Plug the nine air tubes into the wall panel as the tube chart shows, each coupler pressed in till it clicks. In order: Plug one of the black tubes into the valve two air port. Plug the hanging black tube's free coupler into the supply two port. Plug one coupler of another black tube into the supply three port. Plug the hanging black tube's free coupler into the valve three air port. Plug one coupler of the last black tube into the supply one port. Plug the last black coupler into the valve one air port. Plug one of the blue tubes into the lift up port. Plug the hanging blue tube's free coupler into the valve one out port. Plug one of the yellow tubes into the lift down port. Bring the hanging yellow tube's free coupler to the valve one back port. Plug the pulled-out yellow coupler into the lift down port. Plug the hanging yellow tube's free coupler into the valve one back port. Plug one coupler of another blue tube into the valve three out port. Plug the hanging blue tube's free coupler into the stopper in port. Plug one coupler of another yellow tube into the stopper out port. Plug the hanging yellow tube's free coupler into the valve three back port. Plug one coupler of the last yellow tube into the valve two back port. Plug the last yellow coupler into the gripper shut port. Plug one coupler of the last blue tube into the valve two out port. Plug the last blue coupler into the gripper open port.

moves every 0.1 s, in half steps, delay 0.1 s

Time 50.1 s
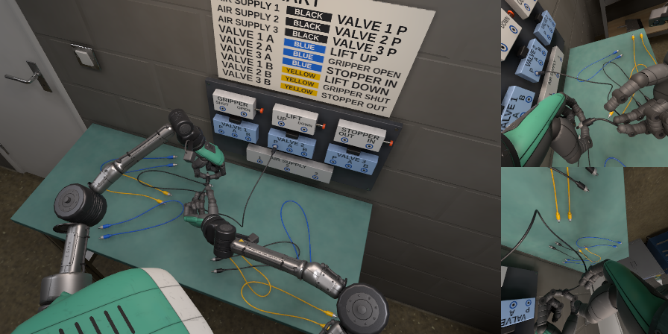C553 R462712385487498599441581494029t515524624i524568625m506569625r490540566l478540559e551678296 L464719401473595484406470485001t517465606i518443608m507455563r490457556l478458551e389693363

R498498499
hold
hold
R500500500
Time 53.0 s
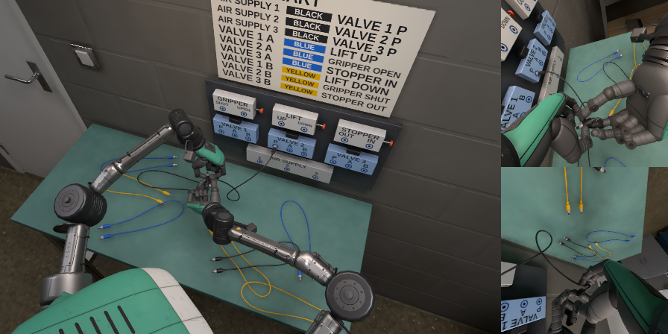C553 R464715397494495600441581500030t515524624i524569626m506569626r490540566l478540559e547681302 L464719401473595484406470485001t517465606i518443607m507455563r490457556l478458551e389693363

Rt500502500i500494499m500496499
Rt500504500i500492499m500495499
Rm500495500
Rt499503501i500495500m500496501
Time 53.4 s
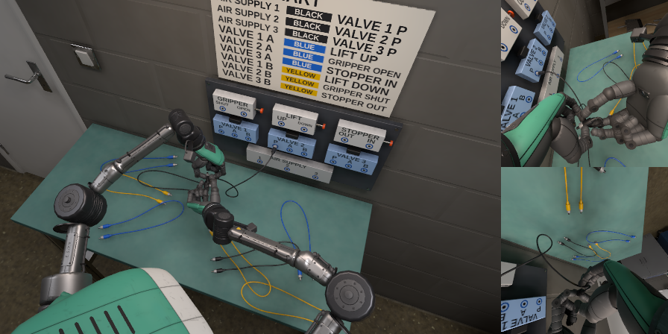C553 R464715397494495600441581501024t516526624i524564625m506566625r490540566l478540559e547681302 L464719401473595484406470485001t517465606i518443607m507455563r490457556l478458551e389693363

Rt499503500i500495500m500496500
Rt500504500i500495500m500495500
Rt500505500i500494500m500495500
Rt500504500i500499500m500495500
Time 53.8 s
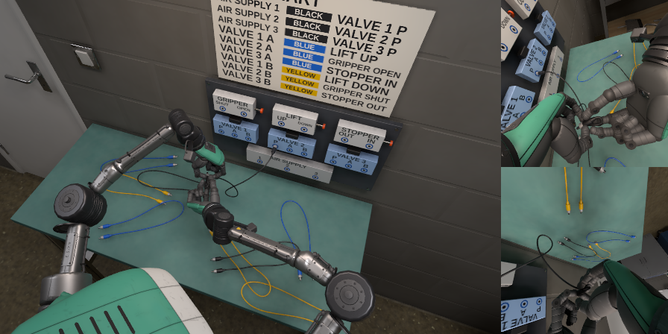C553 R464715397494495600441581500015t515530624i524559626m506561625r490540566l478540559e547681303 L464719401473595484406470485001t518465606i519443607m507455563r490457556l478458551e389693363

Rt500505500m500494499
Rt500505500m500494499
Rt500499500m500493499
Rt500499500m500493499
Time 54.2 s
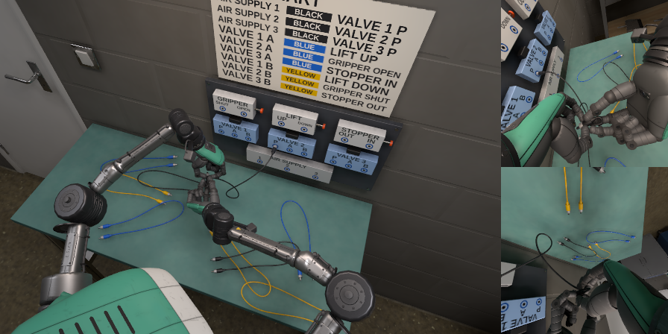C553 R464716397494495600441581500009t515534625i524558626m506558626r490540566l478540559e547681303 L464719401473595484406470485001t517465606i518443608m507455563r490457556l478458551e389693363

Rm500492498
Rm500491498
Rm500491498
Rm499490498
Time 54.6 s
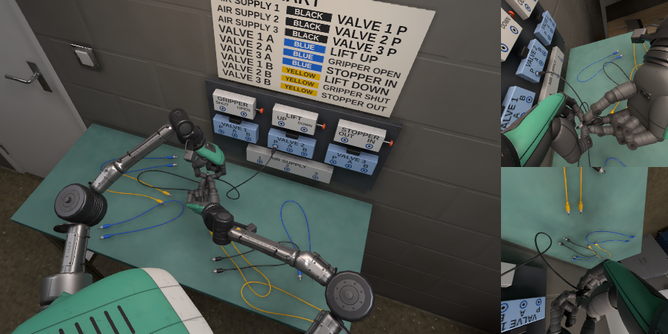C553 R464716397494495600441581500010t515532625i524558626m507556627r490540566l478540559e547681303 L464719401473595484406470485000t517465606i518443608m507455563r490457556l478458551e389693363

Rt500509498i499496499m499493496
Rt501516496i498493498m498490494r500500497l501500498 Lt501495499i501506497
Rt502522493i498490497m498487493 Lt500499500i500501500
R501496503m499487493r500500497l501500497 Lt500501500i500499500
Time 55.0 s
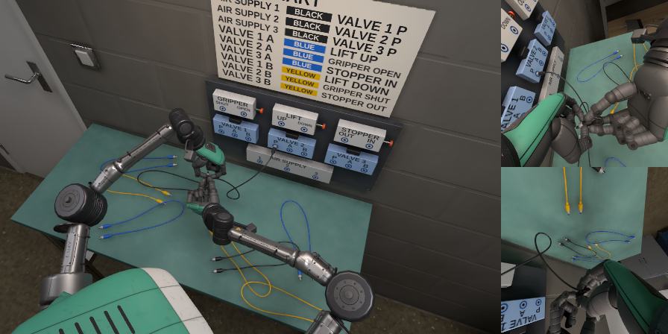C553 R464716397494495600441581500007t515534625i524557626m507555628r490540565l478540559e547681303 L464719401473595484406470485000t517465606i518443608m507455563r490457556l478458551e389693363

Ri498490496m500486493r500500497 Lt500502500i500499499
Rl500500498 L498504499t501503500i500499499
Ri498489496r500500497l500500498 Lt501504501i500498499
Rl500500498 Lt501508502i499493500m500501503r500502502l500501502
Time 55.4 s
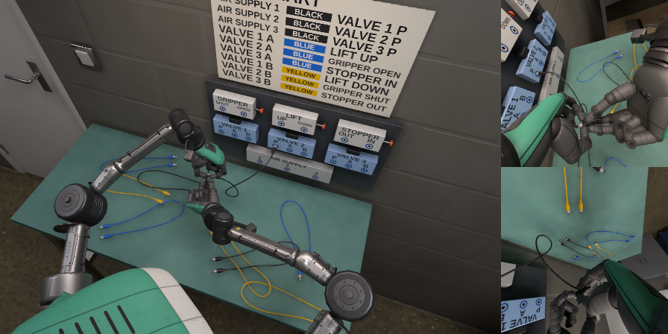C553 R464716397494495600441581500004t515537624i524557626m508555627r491540561l479540556e546681303 L464719401473595484406470485002t516465605i518441608m507455563r490457556l478458551e389693363

Rr500500497l500501498 Lt501509503i499492500m500501507r500501504l500501503
Lt501510503i499495500m500502507r500503505l501502506
Rr499501498l500501498 Lt502508502i500499500m500500506r500501506l500501504
Lt502506502m500500505r500500504l500500503
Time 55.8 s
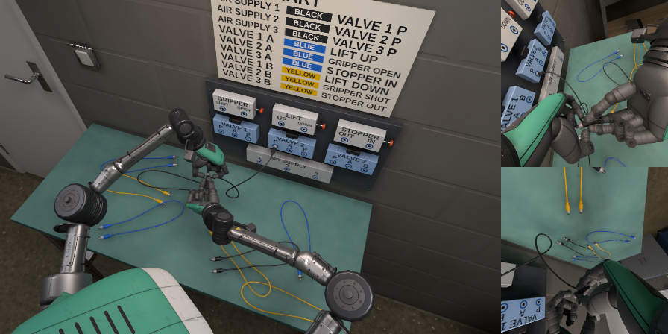C553 R464716397494495600441581500003t515537624i525556626m508555627r491540558l479540553e546681303 L464719401473595484406470485012t516472605i517433607m507457569r490459560l478460554e389693363

L499500502t501500501r500499503l500500502
R508506498500502500500r500501499l500501499 L501490510t500496500r500500502
R531518496500506500500e515506488 L504474527t499495499r500500502
R555530496499512502500 L493466541l501500501
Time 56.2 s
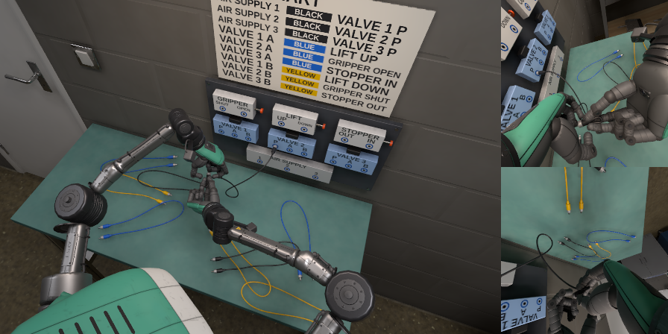C553 R465716398495495600441581501003t515536625i525556626m508553627r490541557l478541552e547682302 L464719402473595484406470485016t518476607i517434607m507457574r490459564l478460558e389693363

R575542494497518501500t502519493r500502499 L453472546r500500501
R581548493497520501500t502514495i497492497m498490495l500500499 L426486533
R581546493497522501500t502513496i497493498 L423504500l500501501
R581546493497522501500 L431518470
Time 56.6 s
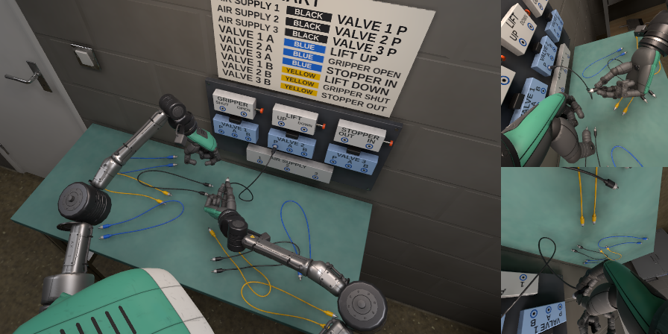C553 R480724396506496600441580506003t514536625i525556626m507553627r490543556l478542551e553687297 L456713410473595484406470485012t517473606i517433608m507457574r490459566l479460559e391691363

R581548493498520499500 L436522456502500501500
R583546494498520499500 L439522455e410518477
R583546494497522501500 L444522458500500500500
R581544500497520501500 L455518466500500500500
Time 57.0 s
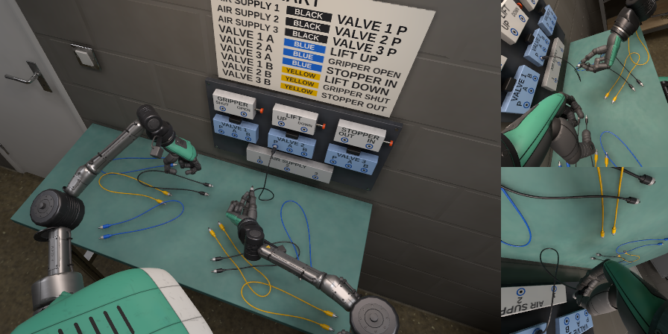C553 R498734395521498598443581514003t515536625i524556626m507552627r490543556l478542551e560694291 L442718403473595485406470485012t517472606i517433608m507457574r490459566l479461560e372695360

R577544517497518501500 L476512482
R571532541499514502500 L493502496
R555516569500508500500
R537504579t502516495i498491497
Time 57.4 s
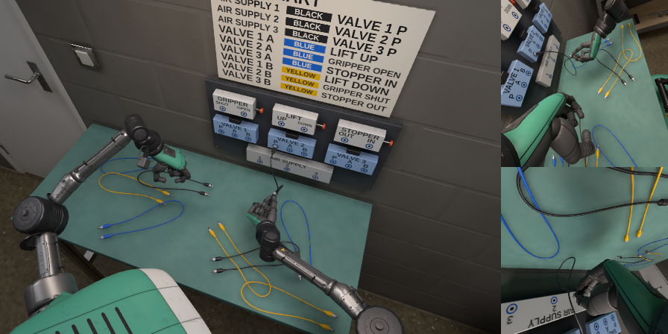C553 R515743399534500594444581520003t515536625i524556626m507552626r490543556l478542551e562699288 L435720399473595485406471485012t517472606i517433608m507457574r490459566l479461560e364697357

R522498565t502517494i498491496m499490495e476486537
R513498542t502519493i498490496m499489494e485490523
R508496524t502520493
R504494512
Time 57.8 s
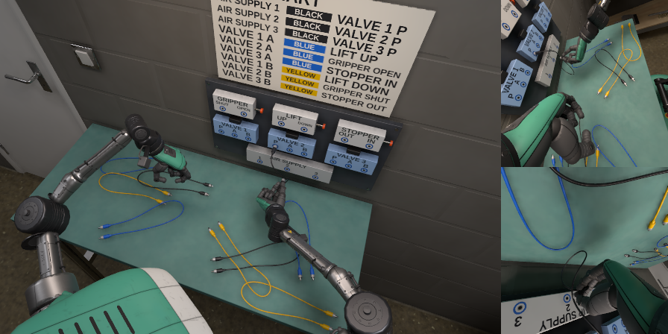C553 R522744412535500594445581521003t515536625i524555626m507552626r490543556l478542551e558698295 L435721399472595485406470485012t517472606i517433608m507457574r490459566l479461560e364698358

Rt502515495i497492497m497490495
hold
hold
Rm500494497
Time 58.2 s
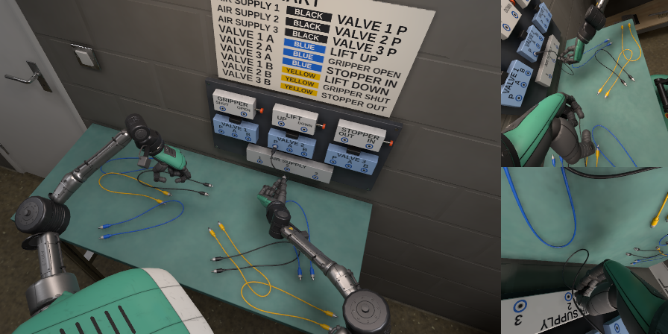C553 R522744414535500594445581521001t514536625i524556626m506549625r490543556l478542551e557697296 L435720399473595485406470485012t517472606i517433608m507457574r490459566l479461560e364698358

R500500500
hold
hold
R493498478t502515495
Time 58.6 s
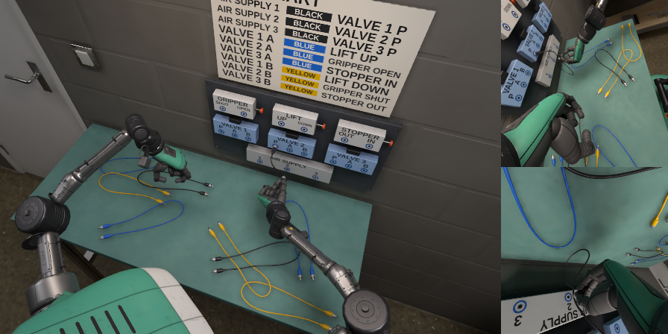C553 R522744414535500594445581521000t515536625i524556626m506547624r490543556l478542551e557697296 L435720399473595485406470485012t517472606i517433608m507457574r490459566l479461560e364698358

R485498457t502516495m500495498
R482498440
R483500434t502518494i498490497m499494497
R493500441t502520493i498488496m499493496
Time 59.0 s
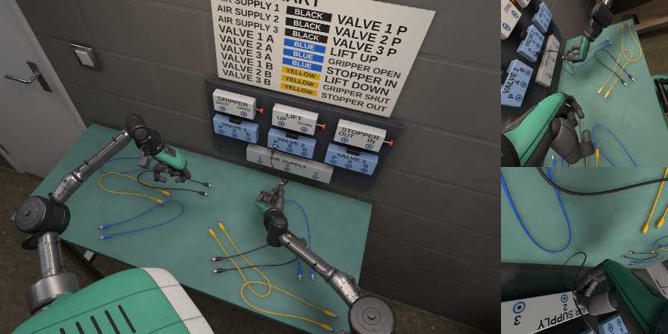C553 R519744406535500594445581521001t515536625i524557626m507547625r490543556l478542551e560698292 L435720399473595485406470485012t517472606i517433608m507457574r490459566l479461560e364698358

R505500460
R516500498
R521500533
R523500556
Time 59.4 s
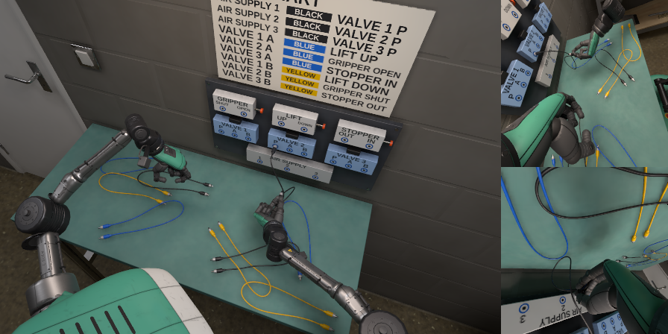C553 R520744398535499594445581521000t516538625i526557627m507544623r490543556l478542551e564699286 L436720399473595485406470485012t517472606i517433608m507457574r490459566l479461560e364698358

R519500562e479490536
R508500553e476486537 Le496494495
R495498540e479496532
R490496522e486500522
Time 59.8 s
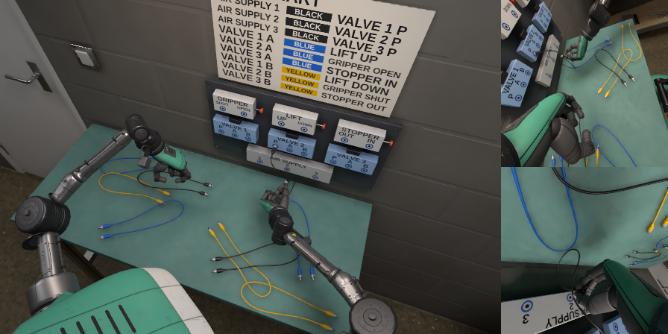C553 R524744410535500594445581521000t516538625i526557627m507544623r490543556l478542551e560697293 L436721399472595485406470485012t517472606i517433608m507457574r490459566l479461560e364698358

R491502511
hold
hold
hold
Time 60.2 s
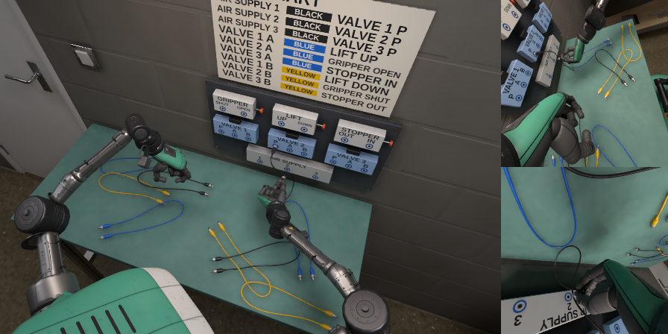C553 R522744414535500594445581521000t516538625i526557627m507544623r490543556l478542551e557697296 L436720399473595485406470485012t517472606i517433608m507457574r490459566l479461560e364697358

hold
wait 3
R483482479
R464466457
R451450439
